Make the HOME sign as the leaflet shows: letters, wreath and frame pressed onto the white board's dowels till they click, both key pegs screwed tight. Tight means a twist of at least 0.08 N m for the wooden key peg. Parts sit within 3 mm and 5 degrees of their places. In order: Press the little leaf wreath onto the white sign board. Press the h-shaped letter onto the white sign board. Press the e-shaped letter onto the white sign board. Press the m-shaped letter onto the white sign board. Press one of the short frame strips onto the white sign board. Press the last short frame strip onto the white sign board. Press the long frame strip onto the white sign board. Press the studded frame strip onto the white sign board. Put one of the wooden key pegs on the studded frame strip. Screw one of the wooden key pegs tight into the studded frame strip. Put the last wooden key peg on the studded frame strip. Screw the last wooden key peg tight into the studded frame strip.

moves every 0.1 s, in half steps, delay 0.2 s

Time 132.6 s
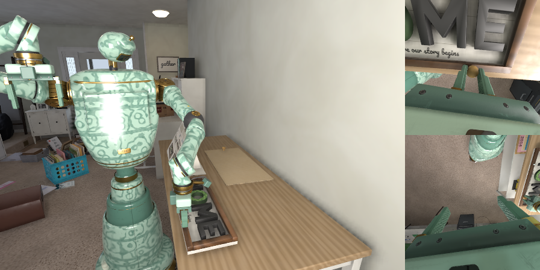C517 R367527418500600500592500540110e300498419 L483628401500600500490500400025e491552470

L500498500502608499500
L500498500502608499500
L500498500502608499500
L500498500500610500500
L500498500500610500500
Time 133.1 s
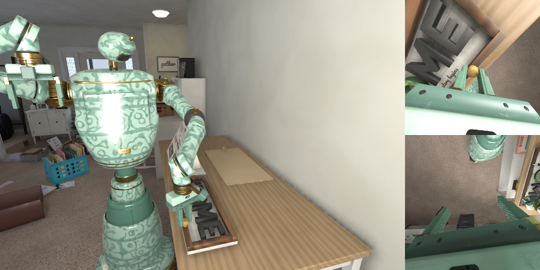C517 R367527418500600500592500540110e300498419 L483628401501600500412501453025e492549469

L500498500502610499500
L500498500503608501500
L500498500503608501500
L500498500500610500500
L498498501501610502500
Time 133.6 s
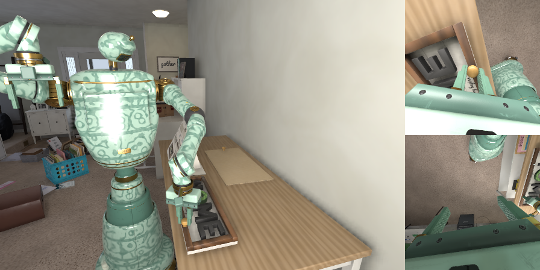C517 R367527418500600500592500540110e300498419 L483628401501600500412501547025e492547468

L498498501501608502500
L498498501501608502500
L498498501503608501500e497500499
L498498501502600499500
L498498501502592499500
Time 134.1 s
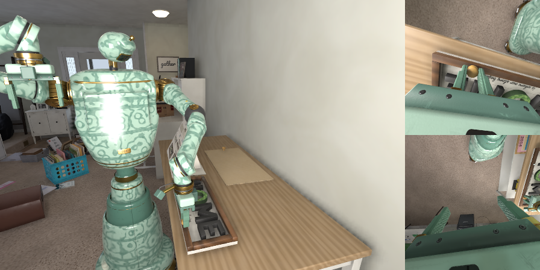C517 R367527418500600500592500540110e300498419 L483629401500600499490501599025e493545468

L498498501503580501500
L498498501503572501500
L500498500500562500500
L500498500500552500500
L500498500500532500490
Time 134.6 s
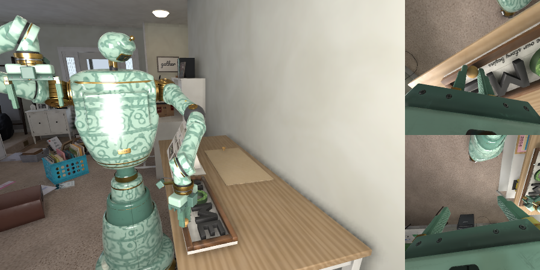C517 R367527418500600500592500540110e300498419 L483629401500600500560500580024e492545467

hold
hold
hold
hold
L500498500500502500520
hold
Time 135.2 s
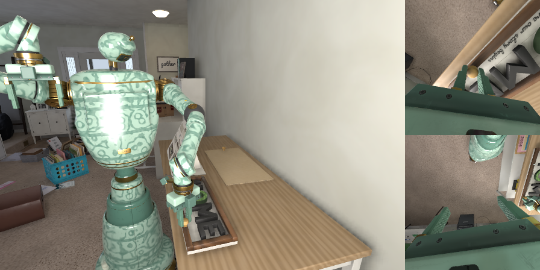C517 R367527418500600500592500540110e300498419 L483628401500600500573500568024e492544467

hold
hold
L501490502
L499470503
L510454518500496500500
L529448547500488500500
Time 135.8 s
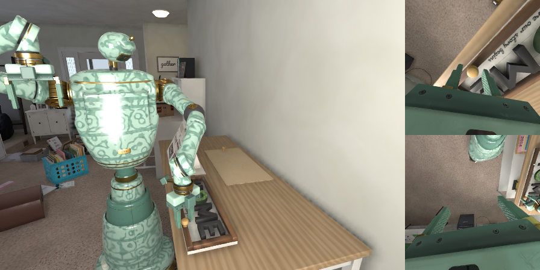C517 R367527418500600500592500540110e300498419 L483627401500600500574500568044e493543467

L552460578500478500497
L565482601500470500500
L573498613500466500500
L575504619501466502500
L574502617503466501500
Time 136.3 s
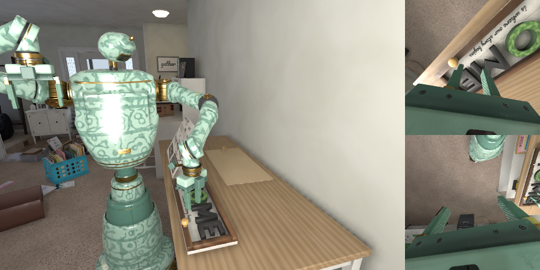C517 R367527418500600500592500540110e300498419 L494618417501600499561500579041e514534486

L574502617503466501500
L574502617502466499500
L575504619502466499500
L574504617502466499500
L574504617500466500500
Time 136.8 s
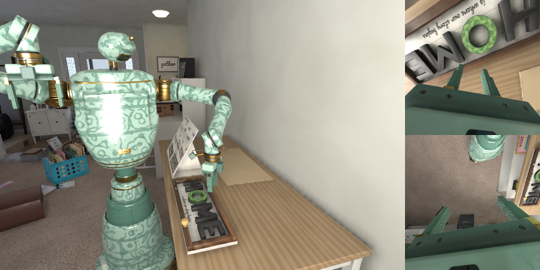C517 R367527418500600500592500540110e300498419 L514619447500600499535501594041e527532515

L574502615500466500500
L574502615503466501500
L573502613503466501500
L574502615502466499500
L572502616500468500500
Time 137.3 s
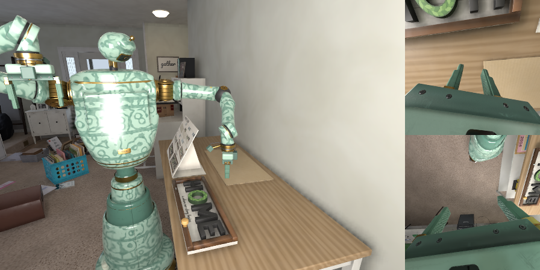C517 R367527418500600500592500540110e300498419 L533620477500600499505501600041e528529543

L574502615500468500500
L568502617502466499500
L558502620502464499500
L537502627499466498500
L512502632499466498500e459480578
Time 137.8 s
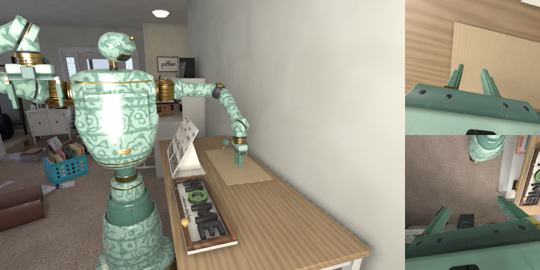C517 R367527418500600500592500540110e300498419 L552621507500600500475500597041e522525562

L490502635500466500500e452482580
L476502633500466500500e448482575
L470502633502466499500e441480573
L468502633502466499500e437480568
L469500631500466500500e435484562
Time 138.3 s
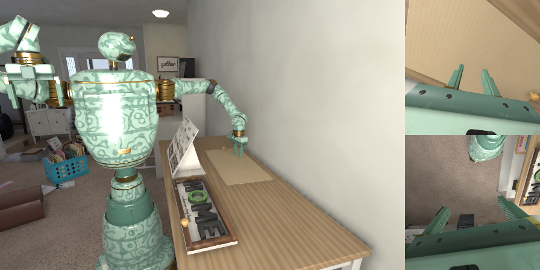C517 R367527418500600500592500540110e300498419 L552622541500600499446501584041e509520582

L468502632500466500500e436488556
L468504632500468500500e438496549
L468502633501468502500e440498542
L470502625501468502500e446500534
L473502615500470500500e452504527
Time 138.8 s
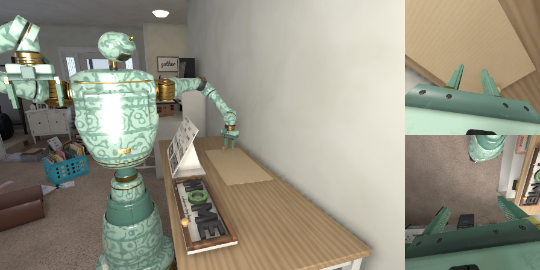C517 R367527418500600500592500540110e300498419 L545623575501600500424501565041e493518596

L478506593500476500500e462510520
L485510567500484500500e476512512
L491512538502490499500e489512505
L497510516
L499508503
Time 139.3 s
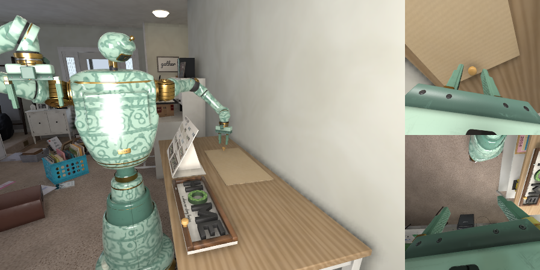C517 R367527418500600500592500540110e300498419 L539624600501600499412501547041e485520601

L500506500
hold
hold
L500500500
hold
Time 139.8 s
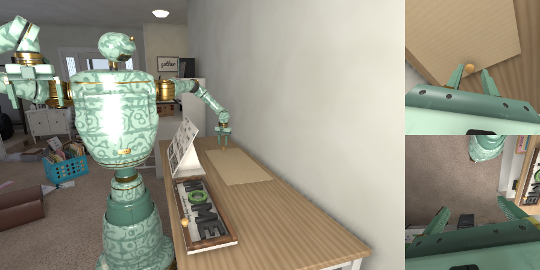C517 R367527418500600500592500540110e300498419 L539626601501600500411501546041e485521601

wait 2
L506504506
L510512514
L510524514499500503500
L509534508
L506536505
L501530502
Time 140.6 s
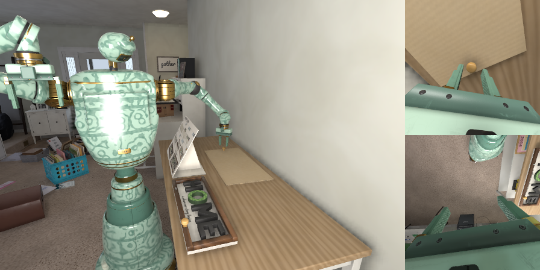C517 R367527418500600500592500540110e300498419 L541631603500600500411500546041e487526599

hold
L500504500
hold
L500500500500500500460
hold
hold
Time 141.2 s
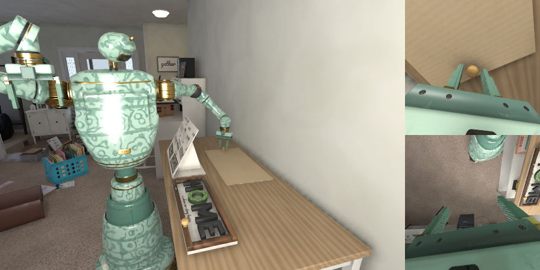C517 R367527418500600500592500540110e300498419 L541635603500600500411500546041e488530599

hold
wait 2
L500480500
L499458498
L498432486500494500500e486448510
L496422466500486500500e481432508
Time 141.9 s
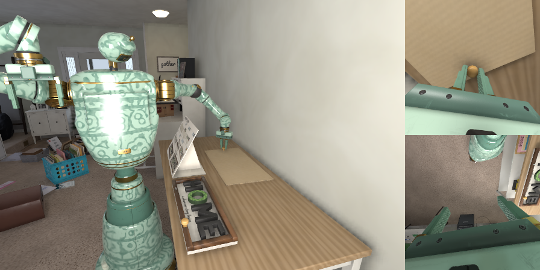C517 R367527418500600500592500540110e300498419 L541632603500600500411500546024e488526599

L492442427500474500500e494440500
L490474392500462500500e512460490
L488494374500456500500e526476483
L487500370500454500500e530490482
L485500371499454498500
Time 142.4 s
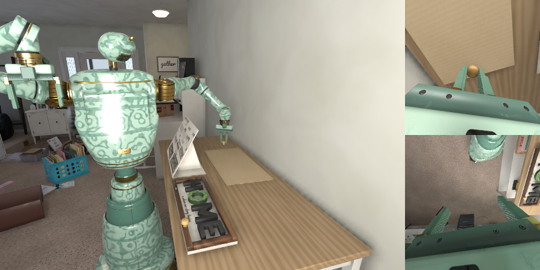C517 R367527418500600500592500540110e300498419 L539619586500600501403500526024e489514598

L485500371499452498500
L486500373497452499500
L487500372498452501500e547526469
L486500373498454501500e551534461
L486500373500454500500e555536454
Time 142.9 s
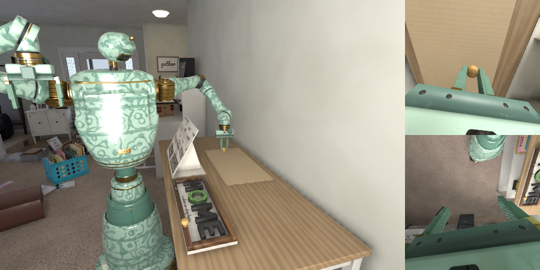C517 R367527418500600500592500540110e300498419 L535619553500600500401500485024e499516591

L484502373499454498500
L485500371499452498500
L486500373500452500500
L486500373498454501500
L480500374497454499500
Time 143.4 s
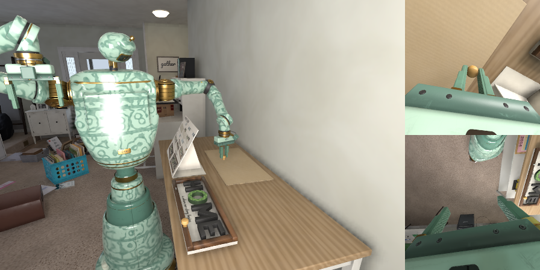C517 R367527418500600500592500540110e300498419 L531620520500600500416500446024e515524575

L470500377499452498500
L445500391500450500500
L419498408498450501500
L400498426498452501500e519506414
L391498438500456500500
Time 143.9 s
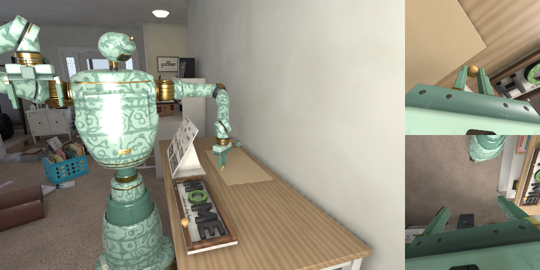C517 R367527418500600500592500540110e300498419 L522620489500600500446500416024e527528549

L387498441500456500500
L384498444498456501500
L385498446498456501500
L385498448498456501500e485530390
L395498451500460500500e479528393
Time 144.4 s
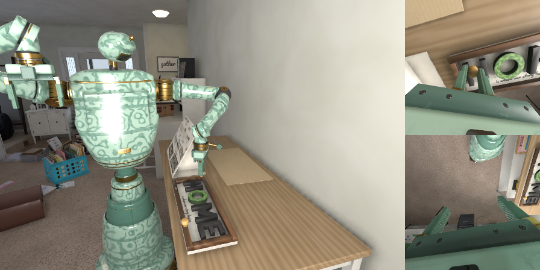C517 R367527418500600500592500540110e300497419 L493619473500600500483500401024e528533525

L409498457500466500500e474528410
L434504468499474503500e476526436
L456510480498484501500
L481514491498492501500
L494510495
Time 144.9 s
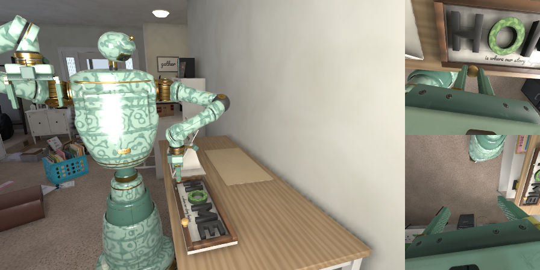C517 R367527418500600500592500540110e300498419 L470620462500600500513500401024e523539503

L500506500
L501504502
L501502502
L500500500502500499500
hold
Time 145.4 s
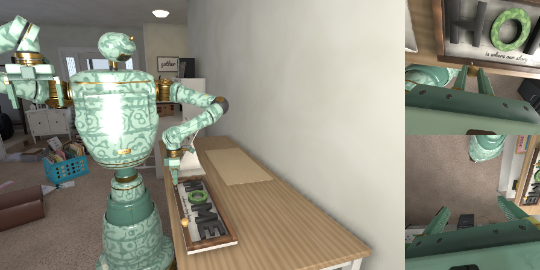C517 R367527418500600500592500540110e300498419 L468622461500600499515499401024e522541503

hold
L501500502
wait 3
L503510503
L506520505
L503520503
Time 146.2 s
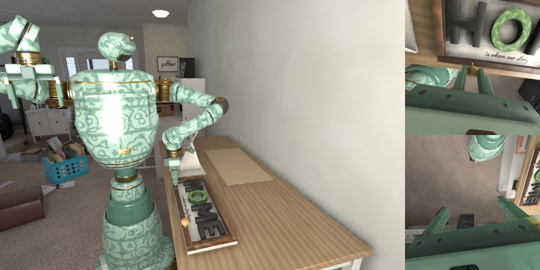C517 R367527418500600500592500540110e300498419 L468622461500600500515500401024e522541503

L498514501
L496510499
L497508499
L500508500
L500508500
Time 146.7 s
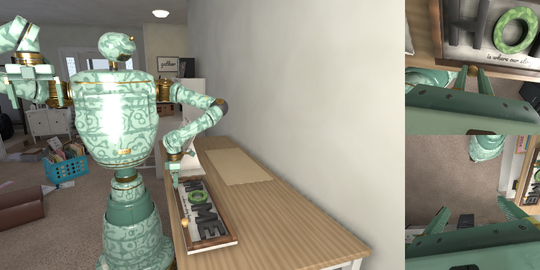C517 R367527418500600500592500540110e300498419 L468627462500600500515500401024e521543503

L501506502
L501504502
hold
hold
L500504500500550500500
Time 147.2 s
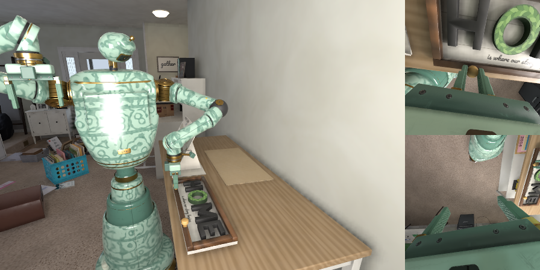C517 R367527418500600500592500540110e300498419 L468628462500600500515500401024e521544503

L500504500501600502500e498474480
L500504500501624502500
L498504501500624500500
L499504503500626500500e492464467
L499504503500628500500
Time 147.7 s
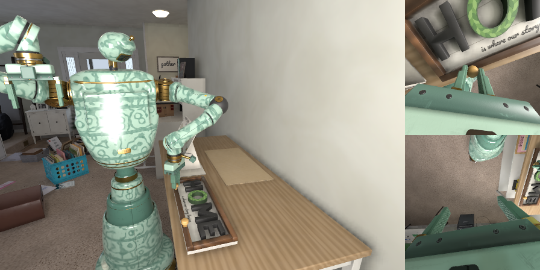C517 R367527418500600500592500540110e300498419 L468628462500600500442500419024e521538499

L499504503500628500500
L501504502500626500500e491476478
L501504502502626499500e494490487
L501504502502626499500e499502498
L501504502501626502500e501506502
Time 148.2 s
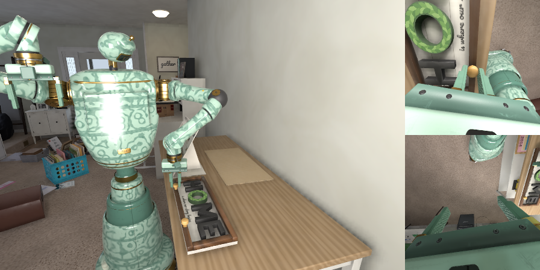C517 R367527418500600500592500540110e300498419 L468628461500600500402500518024e519530492

L501502502501626502500e501504502
L501502502500626500500e498506501
L501502502500628500500e497502499
L501502502502628499500e499500498
L501502502502626499500e499500498
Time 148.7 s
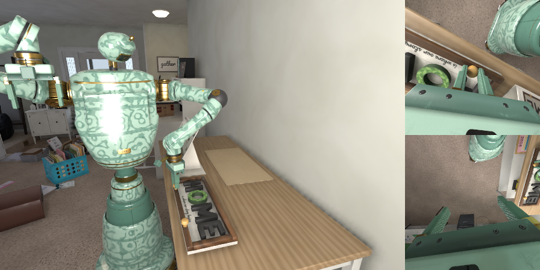C517 R367527418500600500592500540110e300498419 L468628462500600500473500596024e519531492

L501502502500626500500e500500500
L500502500501626502500e500502500
L500502500502626499500e500502500
L500502500502626499500e500502500
L500502500500626500500e499500498
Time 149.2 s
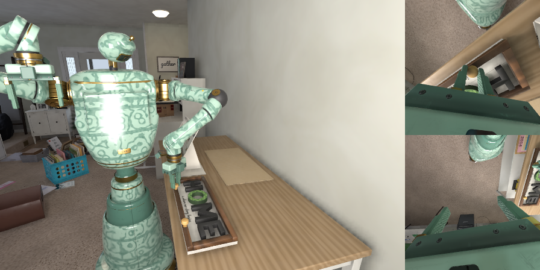C517 R367527418500600500592500540110e300498419 L468628462500600500575500566024e519531492

L500502500500618500510e498496494
L500502500500576500500
L500502500500530500500
hold
L501498502500492500500
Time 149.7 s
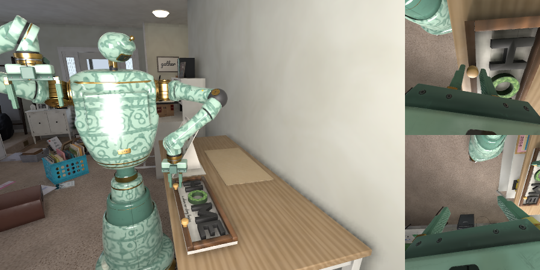C517 R367527418500600500592500540110e300498419 L468629462500600500600500493034e519530491

L500498500500450500500
L500500500500404500500
L500500500500380500500
L501500502500376500500
L501500502499376498500
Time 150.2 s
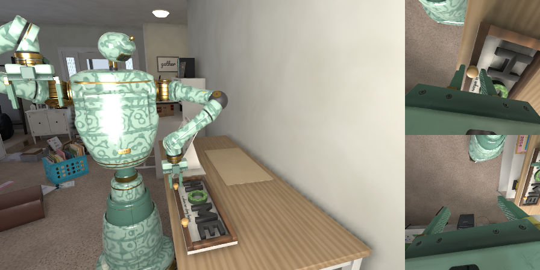C517 R367527418500600500592500540110e300498419 L468628462500600500588500547034e520535495

L501500502499376498500
L500500500499374498500
L500500500498374501500
L500500500497376499500
L501500502497376499500
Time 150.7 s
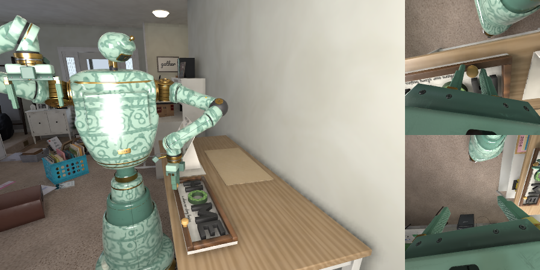C517 R367527418500600500592500540110e300498419 L468628462500600500495500600034e521544503

L500500500499376498500
L500500500500376500500
L500500500497376499500
L501500502497376499500
L499498503497376499500
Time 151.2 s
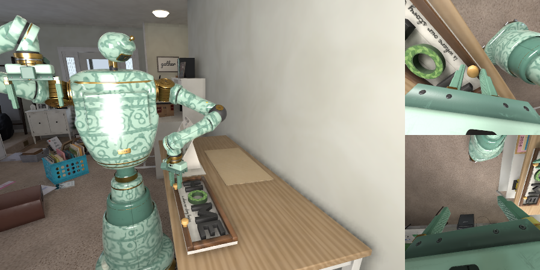C517 R367527418500600500592500540110e300498419 L469629462500600500408500539034e520553509

L500500500499376498500
L500500500499376498500
L500500500500374500500
L498500501498376501500e493516513
L499500503497376499500e497506505
